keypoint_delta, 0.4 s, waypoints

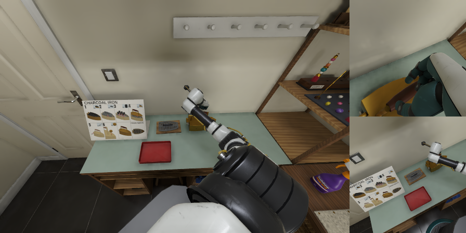R 168 572 635, -12 98 17, 82 0 58, 21, tips 15 21 124, 15 72 125, 6 43 74, -10 40 66, -21 39 60. Base. Camera 761, 0 72 70, 100 0 0

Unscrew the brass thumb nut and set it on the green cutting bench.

R500500499497499498505499503t500500500i500500500m500500500r500500500l500500500 B460450496
